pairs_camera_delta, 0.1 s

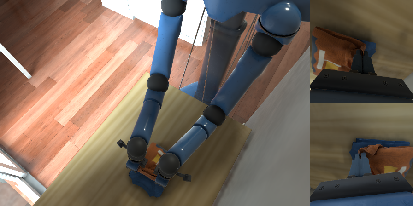R -85 289 1005, -8 56 83, 45 -72 53, 4. L 34 344 978, -8 56 83, -44 72 -53, 7. Base. Camera 1135, -5 -46 -89

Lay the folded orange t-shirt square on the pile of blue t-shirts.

R: position x=-4 y=+10 z=+5 rotation rx=+0.3 ry=+0.7 rz=-1.0 grip=-2 | L: position x=-4 y=+8 z=+5 rotation rx=+0.8 ry=+1.0 rz=-0.6 grip=-2 | base forward=+0 left=+0 turn_left=+0.0
